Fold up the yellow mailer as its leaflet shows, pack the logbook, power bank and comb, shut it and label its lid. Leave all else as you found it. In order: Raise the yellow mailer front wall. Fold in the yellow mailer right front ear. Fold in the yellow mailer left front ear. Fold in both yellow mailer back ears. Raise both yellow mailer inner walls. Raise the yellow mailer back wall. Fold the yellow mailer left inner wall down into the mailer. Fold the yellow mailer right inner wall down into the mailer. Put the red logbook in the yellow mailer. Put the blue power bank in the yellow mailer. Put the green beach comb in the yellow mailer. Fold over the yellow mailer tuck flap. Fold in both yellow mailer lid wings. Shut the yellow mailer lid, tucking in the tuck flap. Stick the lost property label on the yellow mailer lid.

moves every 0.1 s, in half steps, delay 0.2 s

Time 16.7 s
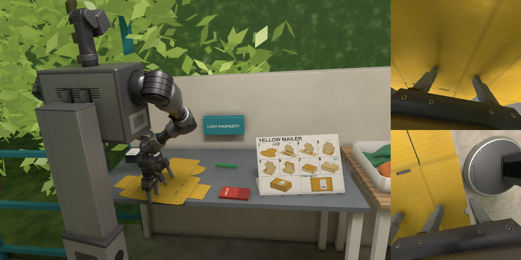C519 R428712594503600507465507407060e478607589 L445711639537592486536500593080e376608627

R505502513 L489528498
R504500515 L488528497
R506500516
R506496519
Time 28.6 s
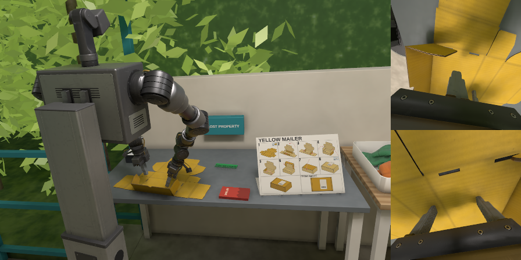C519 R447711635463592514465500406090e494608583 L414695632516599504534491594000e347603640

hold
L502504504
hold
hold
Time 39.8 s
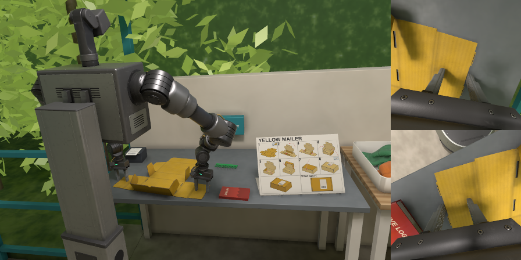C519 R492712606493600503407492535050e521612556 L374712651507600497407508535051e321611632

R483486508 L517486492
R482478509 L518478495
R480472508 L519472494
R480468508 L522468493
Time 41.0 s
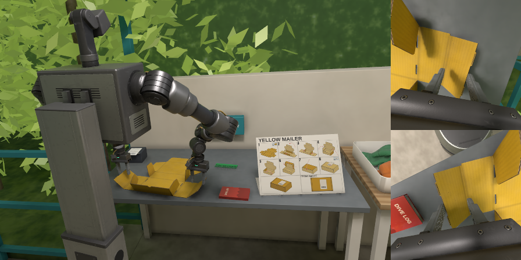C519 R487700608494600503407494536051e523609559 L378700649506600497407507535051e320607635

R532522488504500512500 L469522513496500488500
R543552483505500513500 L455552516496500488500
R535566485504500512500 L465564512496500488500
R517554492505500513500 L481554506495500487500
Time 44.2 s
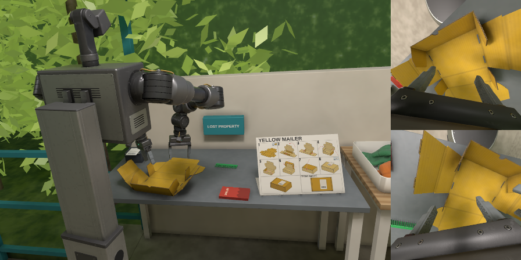C519 R464672629490599502404491473090e513581589 L423677630524597492453519586090e347594645

R518532537503432492500e458506522 L552562473516566484500
R517532536503432492500e458500522 L557568474516564484500
R519536540503434492500e453496523 L562576472516560484500
R519546540503434492500 L565586472513554485500
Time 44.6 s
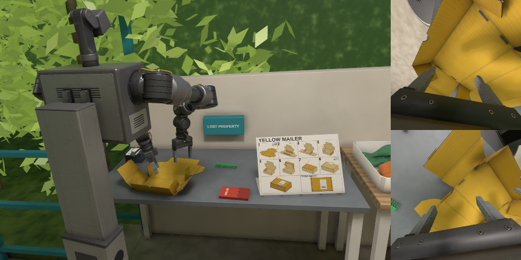C519 R468678636495600500426496433090e505581593 L433688625530595490496512599090e354600641

R517564536503442492500 L563582475512542486500
R511588522503458495500 L550568481510530490500
R505596511502478497500 L533546487507520493500
R501584503501492498500 L516522494
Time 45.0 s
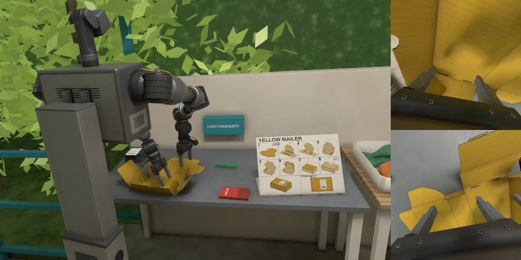C519 R472688644499600500459500409090e494582598 L445704620535593486530503595090e366607633

R497556501
R498530499
hold
hold
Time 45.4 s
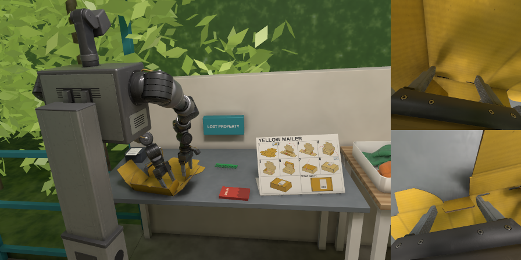C519 R472703645500600500465500407090e481594597 L449708618536592486536500593090e372609629

hold
hold
L496506499
L493512500
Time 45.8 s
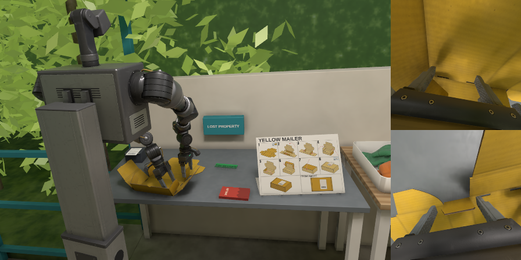C519 R472703644500600500464500407090e480595597 L449708618536592486536500593090e372609629

L493514500
L497512501
L500512500
L498512499
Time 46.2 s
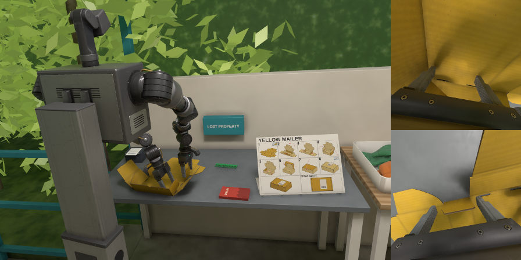C519 R472703644500600500464500407090e480595597 L447710618536592486536500593090e371610628

R496498495 L497512501
R494498491 L494516501500500500500
R495498489499500502500 L494520501
R497500491 L493522503
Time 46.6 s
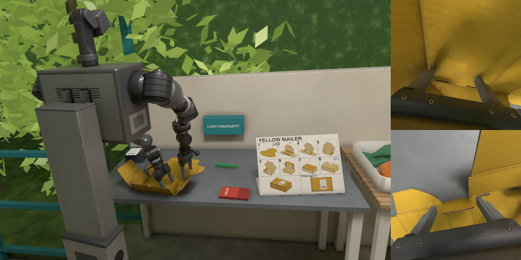C519 R471703644500600500464501407090e480595597 L448711618537592486536500593090e372611627

R497500491 L493526503
R495498489 L492530502
R495492487
R494488484496500502500
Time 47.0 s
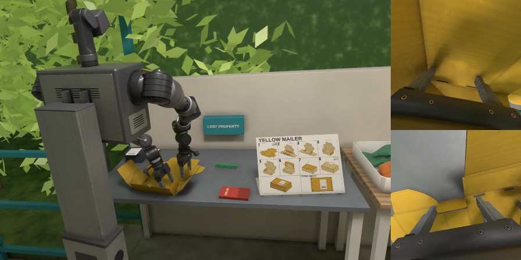C519 R470702641500600500464500407090e484594596 L448711618538592486536500593090e371611627

R492484480
R493482476493500503500
R489480470493500503500
R489482466491500503507
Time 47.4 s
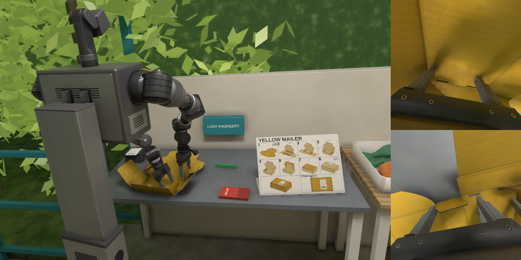C519 R469699639500600500464500407091e489592596 L448711618538591485536500593090e371611627

R484482460491498503500
R483484454489500505519e524484497
R480486448489500505500
R481490443487500505500
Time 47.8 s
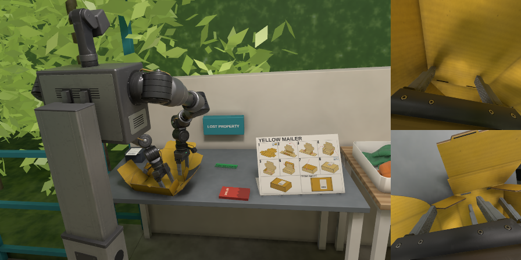C519 R467694634499600498464498407091e495589595 L448711618538591485536500593090e371611627

R481494446485500504500
R486498454485500504500
R491502470
R496504485
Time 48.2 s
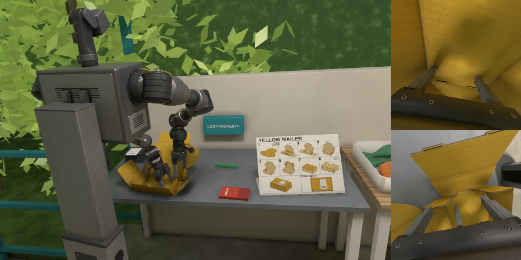C519 R463691624497600493464492407110e500586594 L448711618538591486536500593090e371611627

hold
hold
hold
R496506485491494503500
R492508473487488505492
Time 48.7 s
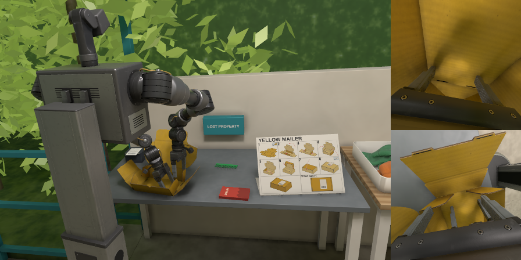C519 R463691621496599491464490407110e500587593 L448711618538591486536500593090e371611627

R490512469487486505500
R491518474492490504481
R493522485499494502500
R496522495506496499479
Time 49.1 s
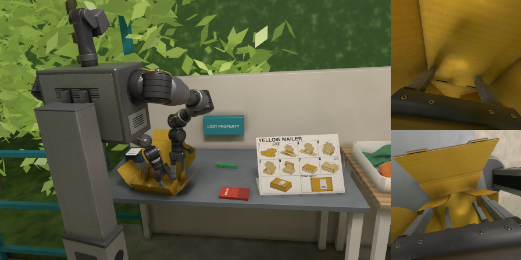C519 R461691618495599486470485406105e500587594 L448711618538591486536500593090e371611627

R499526504507498497500
R501526513509500497476 L492526502
R500530517521506495500 L496506499
R500530517533510491491 L494480501501496506460e493486517
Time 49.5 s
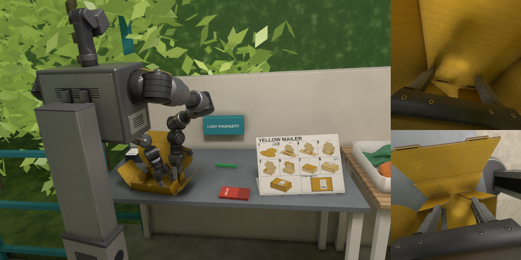C519 R461693616497599489473488405069e500588593 L448711618538591486536500593090e371611627

R501532516540512488500 L469452513499486512460e471470538
R502532511541510487500 L444430529498474518460e452458552
R502534504526508491500 L419432537496466524460e441460551
R501532498 L414436541496460524460e445462545
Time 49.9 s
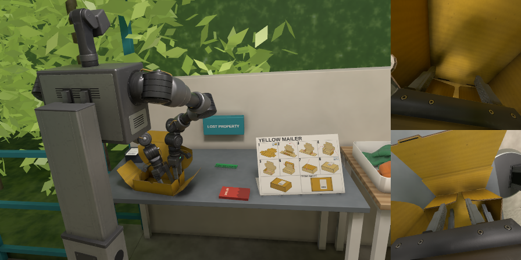C519 R461695620503600509468509406044e503590590 L446707619535593487532501595082e369609630

L412442544496454524460
R502530494495500504500 L408450546495448521460
L402458547495442518471
L401462549496440517500
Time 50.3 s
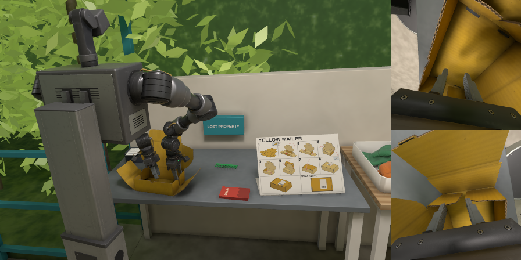C519 R461695621508597522466523409044e504592589 L429694626524597493507505600029e358601639

L401464549496438517500
L401464549498438518500e437470518
L402464547498440518500e439464519
L402464547496440517500e444450522
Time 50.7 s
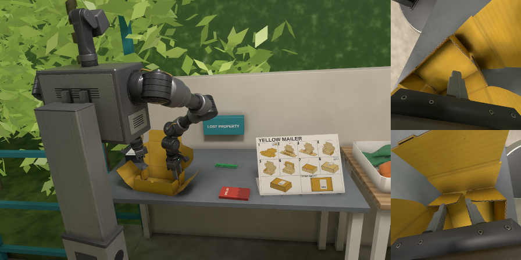C519 R460695621508597522466524409044e504592589 L410686634514599498467506594000e343597643

L401470546497442515500e445442523
L400478548498444513500e442442518
L399500545498450511500e430468503
L407522540497456505500e427492489
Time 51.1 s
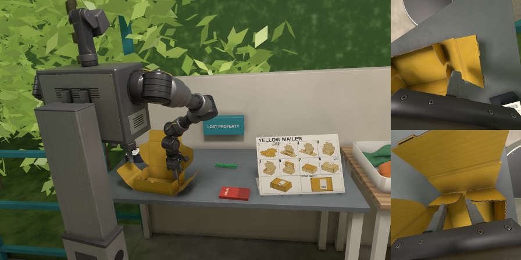C519 R460695621508597522466524409044e504592589 L391678643504600501432502573000e332588648

L439558526499456502500e453530477
L479576513500456500500e486552474
L503562502500468500500
hold
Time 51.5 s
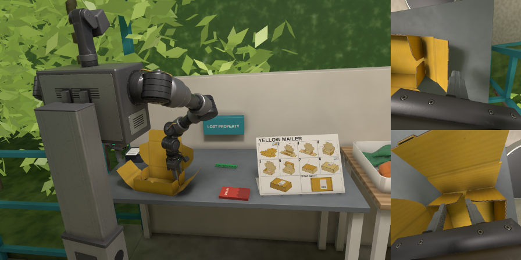C519 R460695621508597522466524409044e504592589 L373681650500600500412500548000e319586647

L505506503
hold
hold
hold
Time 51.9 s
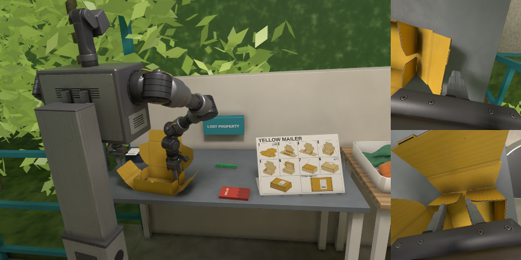C519 R460695621508597522466524409044e504592589 L373689650500600501406500535000e320592644

hold
L505502506
L507502507
hold
hold
